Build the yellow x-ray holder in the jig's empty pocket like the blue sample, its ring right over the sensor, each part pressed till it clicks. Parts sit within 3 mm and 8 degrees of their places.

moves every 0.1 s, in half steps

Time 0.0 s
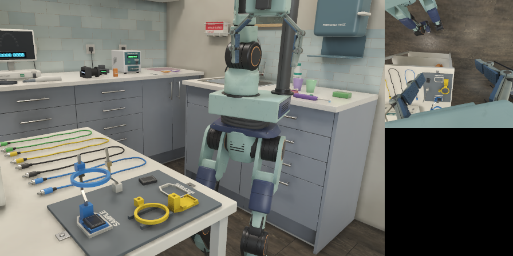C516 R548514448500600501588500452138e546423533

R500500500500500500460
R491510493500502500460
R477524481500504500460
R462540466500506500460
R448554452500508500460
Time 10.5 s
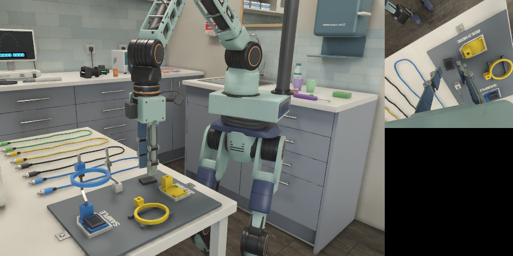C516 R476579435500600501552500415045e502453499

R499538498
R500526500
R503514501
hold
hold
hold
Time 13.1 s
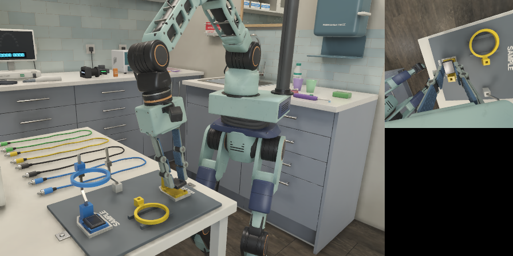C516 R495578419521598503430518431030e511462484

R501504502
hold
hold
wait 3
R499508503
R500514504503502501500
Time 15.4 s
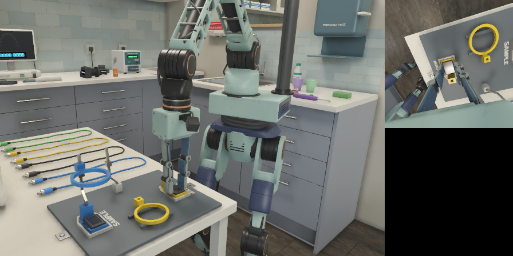C516 R495583420500600501426500432030e521457482

hold
R500514500
R500506500
R500498500
R500494500
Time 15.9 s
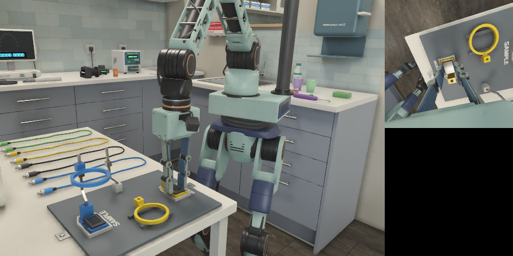C516 R495583420500600501426501432030e521457482

hold
hold
R499502498
R499506498
R500506500
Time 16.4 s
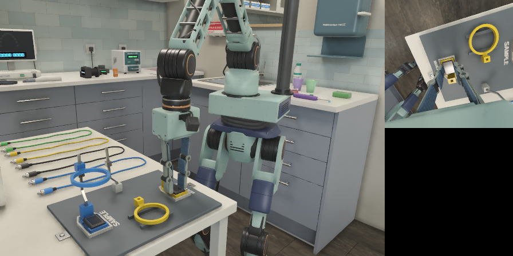C516 R495583420500600501427501432030e521457482

hold
R500502500
hold
R500502500500502500510
hold
hold
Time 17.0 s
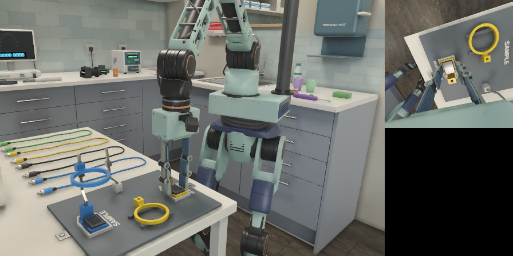C516 R495583420500600501426501433040e521457482

hold
R500496500500498500500
R497478499500492500500
R492456501500482500500
R476444505499462498500
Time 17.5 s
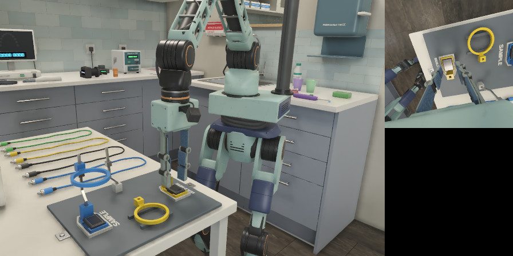C516 R494576420500600501434501425040e521455484

R458440509499444498500
R444444510501430497500
R438450508501424497500e448500532
R434456508500420496500e446508526
R432458508500420496500e452514520
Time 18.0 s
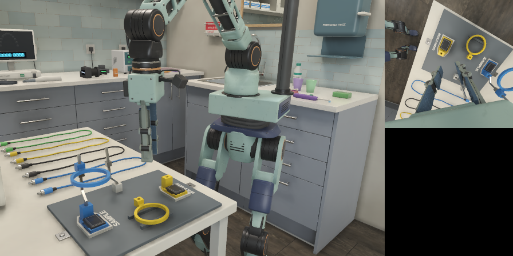C516 R477562422503600501497501400040e510453493

R432460504501420497500e455522512
R431464500501422497500
R428470493503426497500
R429478486503434497500
R447488483502452499500
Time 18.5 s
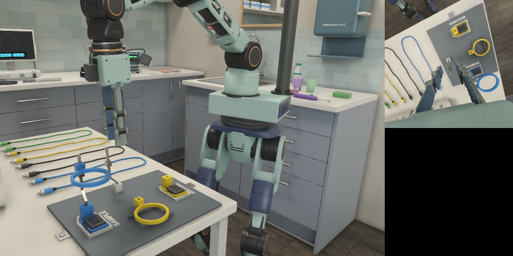C516 R458553421505600505560501420040e498463493

R467498483500470500500
R486500486
R493502494501494502500
hold
hold
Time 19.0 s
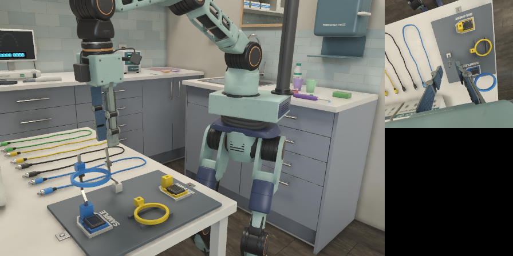C516 R455553419504600506568501427040e496469490

hold
hold
hold
R499520498497502499492
R497542497
R497558497
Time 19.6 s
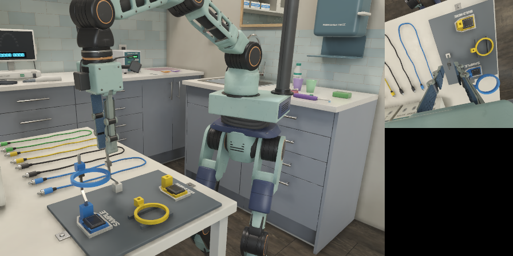C516 R455559418504600505568500426032e496470490

R499560498
R500548500
R500528500
R500514500
R500504500
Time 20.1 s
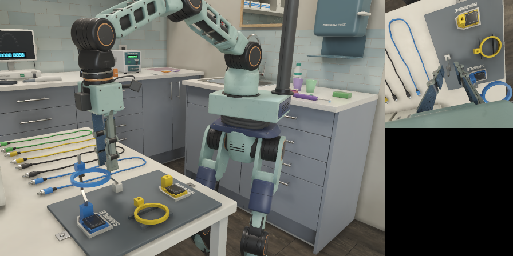C516 R455569418504600505568500426032e494474488

hold
hold
R500500500500500500468
R500500500
hold
hold
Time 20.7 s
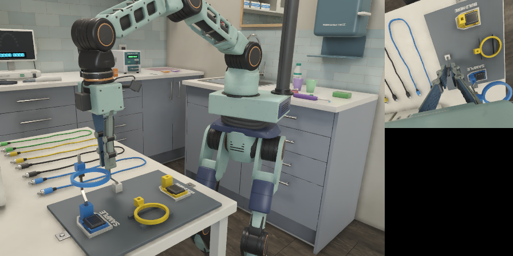C516 R455569418504600504568500426011e494473488

hold
hold
R500490500
R500474500
R503460501500508500500
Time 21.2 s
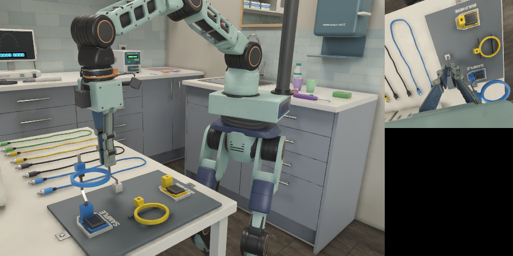C516 R455566418504600504568500426011e495472489

R510454503500524500500
R525456507498544501500
R545464514499566503500
R557472518499582503500e538434525
R560486519499588503500
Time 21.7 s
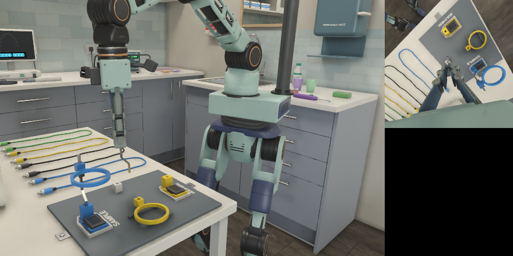C516 R464556421503600501525501403011e502459493

R560496519501590502500
R561502518501590502500
R562506520501586502500
R561508523501584502500
R553508517501570502500
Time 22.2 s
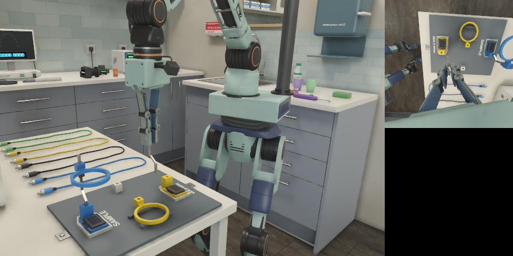C516 R480556426501600500445500417011e516446496

R539508512502546499500
R523506508502526499500
R509502505500512500500
R504500500500504500500
R502500499
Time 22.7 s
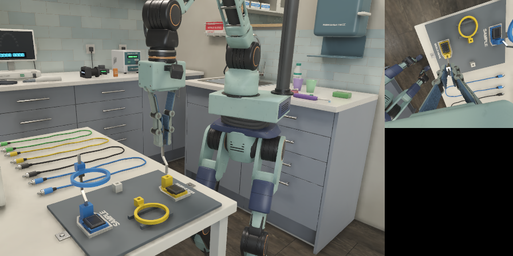C516 R486557428500600500426500433011e521444497

hold
hold
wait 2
R501506502
R500510504
R499514503
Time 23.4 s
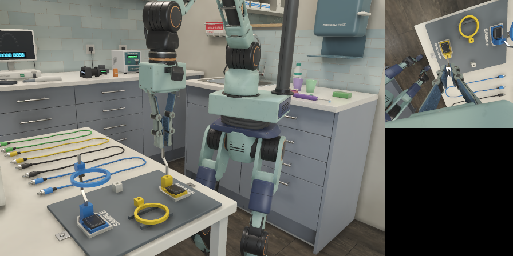C516 R486559429500600501426501432011e521444496

R500514500
R500516500
R501516502
R500516500
R499514498
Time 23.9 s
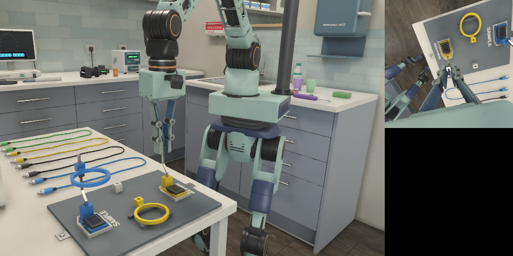C516 R486563429501600501426501432011e520445495

R500514500
R500520500
R500524500
R502530499
hold
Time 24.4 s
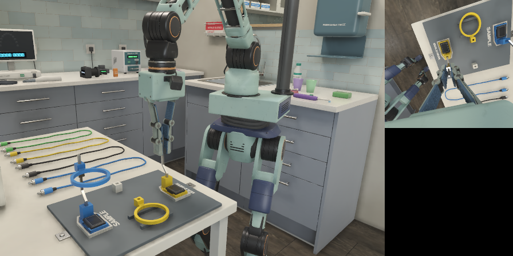C516 R486564429500600500426500432011e520446495

hold
R502516499
R504506498
R502498499
R502494499
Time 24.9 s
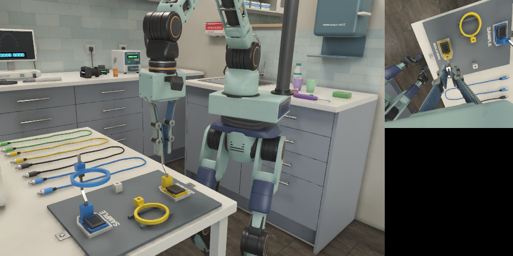C516 R486563429500600501426500432011e521446495

hold
hold
R500502500
R500506500
hold
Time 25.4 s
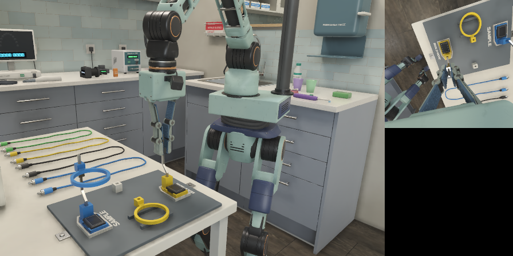C516 R486563429500600501426501432011e520446495

hold
R502502499500500500525
hold
R500502500
hold
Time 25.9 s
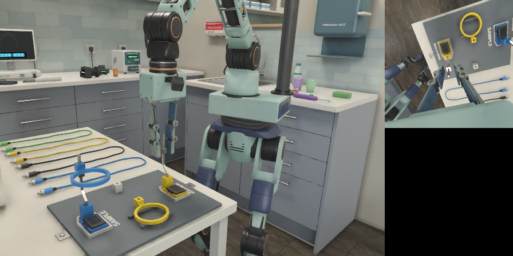C516 R487564429500600501426501432035e521446494

hold
hold
R500496500
R502482499e497494508
R508466493
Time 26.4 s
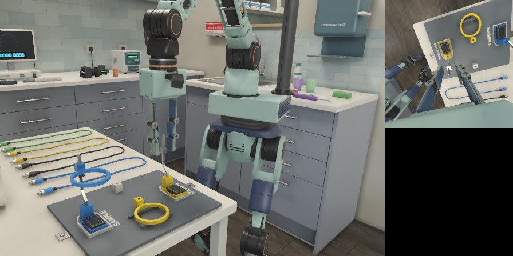C516 R487561429500600501426501432036e520445495

R522464469
R534474445
R521502429
R497526424
R468546433
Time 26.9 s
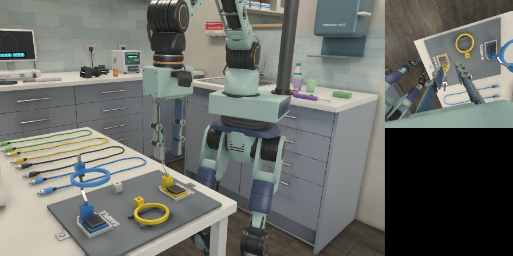C516 R490560412500600501426501432036e521452487

R449552445
R441552457
R443548467
R457536479
R473520487
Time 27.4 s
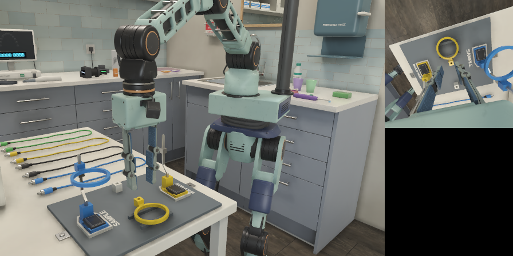C516 R477573403501600501426502433036e513471477

R487508495498498501500
R495504498
R497502499
hold
hold
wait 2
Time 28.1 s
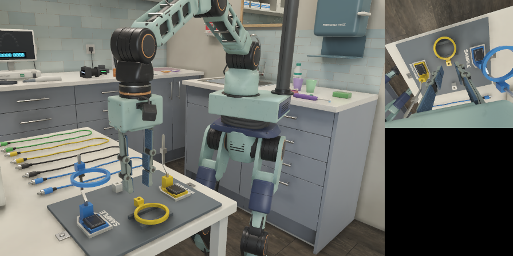C516 R475573402501600501427501432036e512472476

R500514500
R500528500500502500500
R500538500
R500536500
R500528500
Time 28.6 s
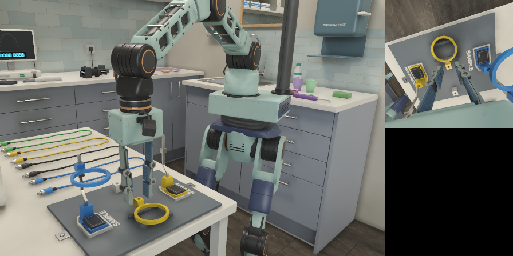C516 R475581403501600501426501433036e511476475

R500520500
hold
hold
hold
hold
R500500500500500500464
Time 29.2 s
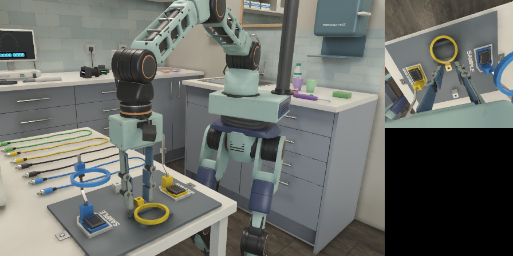C516 R475583402501600501426501433036e511477474

hold
hold
hold
hold
hold
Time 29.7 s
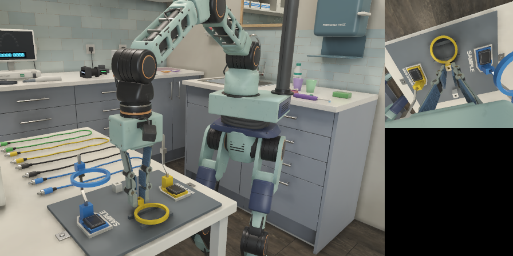C516 R475583402501600501426501433015e511477474

R500498500
R501480502
R501456508
R504434520
R507420532
